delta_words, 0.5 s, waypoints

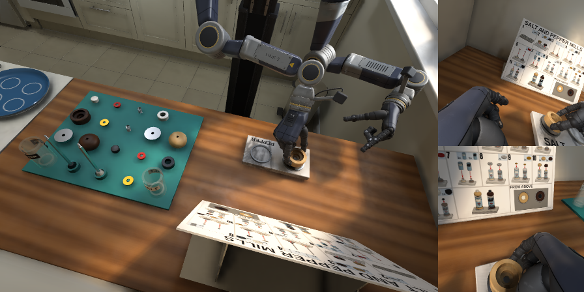R 275 559 369, 37 88 -30, -75 9 -65, 35, tips 15 12 125, 15 78 125, 6 45 63, -10 42 56, -22 42 51. L 458 513 429, -86 50 -10, -11 0 99, 72, tips 15 12 123, 15 -106 124, 6 -44 74, -10 -40 66, -22 -39 59. Base. Camera 1463, 6 82 57, 100 -7 0

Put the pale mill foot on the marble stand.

R left 2 down 8 near 3 tipright 1 close 15t501515498i501485498m500500500r500499501l500500500 L right 0 tipaway 0 close 1t500500500i500500500m500500500r500500500l500500501 B500500500
